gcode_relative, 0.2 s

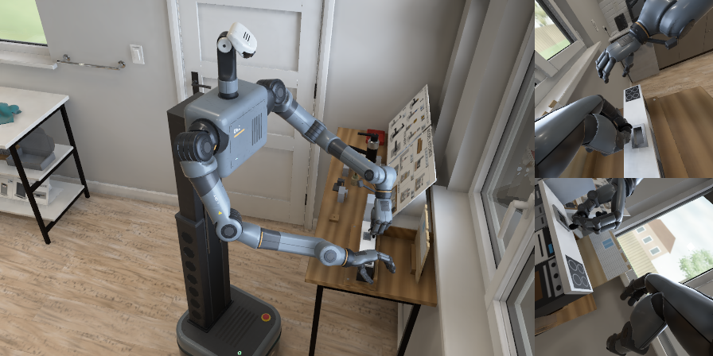R 662 26 992, 64 10 -76, 48 72 49, 63, tips 17 7 124, 27 86 125, 6 86 125, -16 86 121. L 561 220 992, -14 -4 -99, -63 78 6, 0, tips 19 -49 120, 24 -57 123, 6 -47 123, -14 -43 56. Base. Camera 885 -1121 2240, -41 68 -61, 85 53 2

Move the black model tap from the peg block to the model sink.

T1 G91 G1 X0.0 Y0.0 Z0.0 A0.0 B0.0 C0.0 S63.0
T2 G91 G1 X0.3 Y0.4 Z-1.1
